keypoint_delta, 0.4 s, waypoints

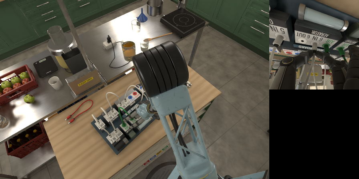R -54 987 485, -50 80 32, -54 0 -84, 5, tips 0 -16 174, 30 110 168, 0 13 176, -30 103 172. Base. Camera 1087, -6 83 55, 100 7 0

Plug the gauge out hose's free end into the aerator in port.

R520481487512501517489501480t500490502i500515489m500511502r500530476
